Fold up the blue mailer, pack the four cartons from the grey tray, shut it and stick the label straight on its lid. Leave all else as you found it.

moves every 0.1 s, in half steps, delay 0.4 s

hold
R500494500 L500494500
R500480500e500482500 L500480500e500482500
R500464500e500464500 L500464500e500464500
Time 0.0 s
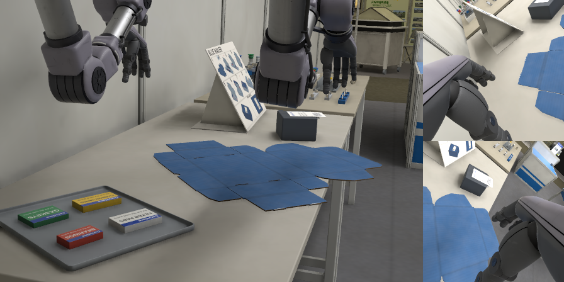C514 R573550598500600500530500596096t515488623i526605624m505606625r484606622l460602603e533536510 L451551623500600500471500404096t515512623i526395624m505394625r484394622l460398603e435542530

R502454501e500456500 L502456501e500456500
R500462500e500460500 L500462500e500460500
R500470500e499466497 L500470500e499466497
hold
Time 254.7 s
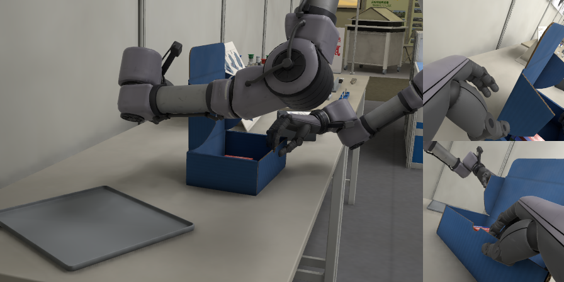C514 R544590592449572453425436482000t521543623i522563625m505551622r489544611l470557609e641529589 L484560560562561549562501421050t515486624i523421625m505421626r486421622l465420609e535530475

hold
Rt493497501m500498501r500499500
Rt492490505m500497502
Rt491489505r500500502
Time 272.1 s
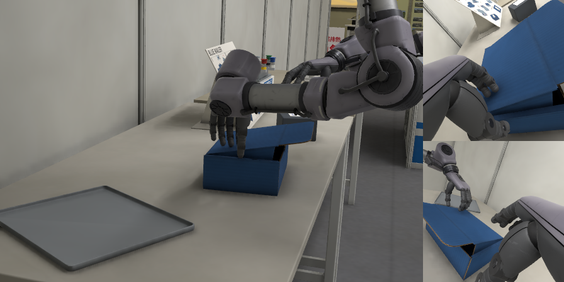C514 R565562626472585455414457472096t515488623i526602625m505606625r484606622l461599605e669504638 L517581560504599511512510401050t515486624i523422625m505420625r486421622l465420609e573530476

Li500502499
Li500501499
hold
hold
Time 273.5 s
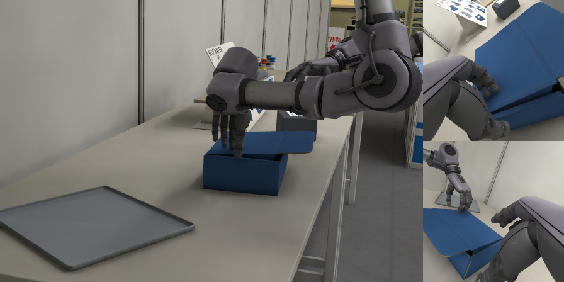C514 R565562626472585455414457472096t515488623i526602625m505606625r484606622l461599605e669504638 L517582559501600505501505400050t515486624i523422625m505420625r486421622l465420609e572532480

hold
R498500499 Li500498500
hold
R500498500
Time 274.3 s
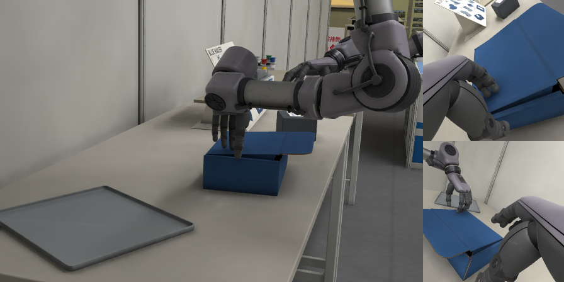C514 R564562626472585455414457472096t515488623i526602625m505606625r484606622l461599605e668504638 L517582559501600505501505400050t515486624i523421626m505420625r486421622l465420609e571532480

L500500500
hold
hold
hold
hold
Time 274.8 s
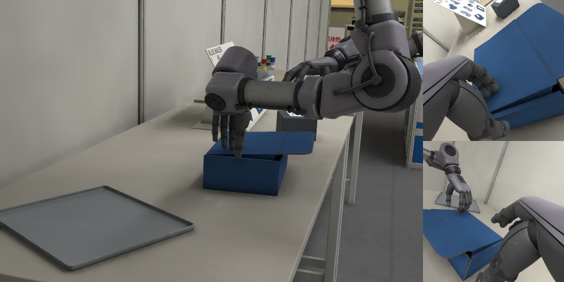C514 R564561626472585455414457472096t515488623i526602625m505606625r484606622l461599605e668504638 L517582559501600505501505400050t515486624i523421625m505420625r486421622l465420609e572532480

hold
hold
hold
hold
hold
Li500499500
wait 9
Li500500501
Li500500501
Li500499500
Li500500499
hold
hold
hold
hold
hold
hold
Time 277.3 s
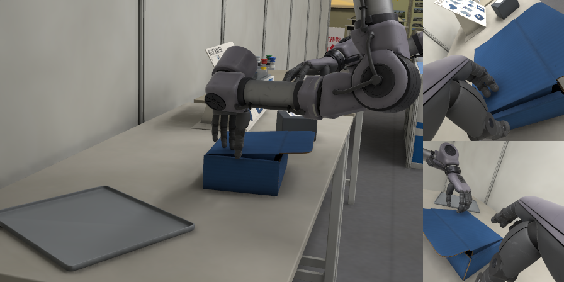C514 R564561626472585455414457472096t515488623i526602625m505606625r484606622l461599605e668504638 L517582559501600505501505400050t515486624i523421625m505420625r486421622l465420609e571532480

Li500500501
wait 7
Li500500499
hold
hold
hold
hold
hold
R478506464500494500500
R459512428500490500500 Li500500501
R448512408500488500500
R455510411501488498500
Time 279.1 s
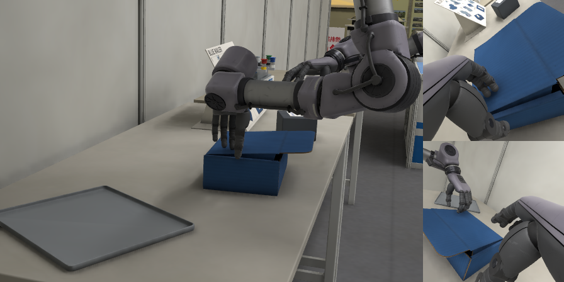C514 R564561626472585455414457472096t515488623i526602625m505606625r484606622l461599605e668504638 L517582559501600505501505400050t515486624i523420625m505420625r486421622l465420609e571532480

R462508413500492500500 L502502501
R464504405 Li500501500
R469504405498498499500
R473508410
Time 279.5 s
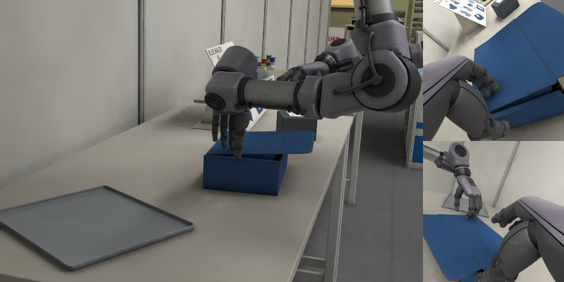C514 R557564613475585454416457467096t515488623i526602625m505606625r484606622l461599605e662516625 L517582559501600505501505400051t515486624i524420626m505420625r486421622l465420609e572532480

R482522429
R493538452
R501548477
R505548489 L498498503
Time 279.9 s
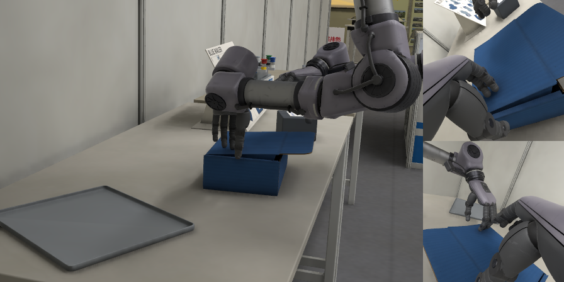C514 R549565591477585453417458464096t515488623i526602625m505606625r484606622l461599605e653525601 L517582559501600505501505400050t515486624i523420626m505420625r486421622l465420609e572532480

R505528496 L487482520
L472466543497502501500
L459476566
R499500502 L450496580494502501500
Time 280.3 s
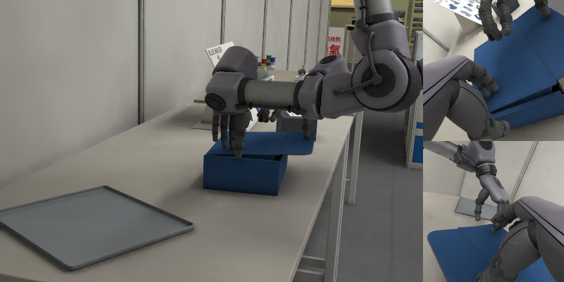C514 R548574582477585453417458464096t515488623i526602625m505606625r484606622l461599605e647526586 L517582559501600505501505400050t515486624i523421626m505420625r486421622l465420609e572532480

L450510580494504501500
R502502501499500502500t500499500 L456518571497504501500
R504510501495500511500 L473530542
R511518502491500521500 L490536515
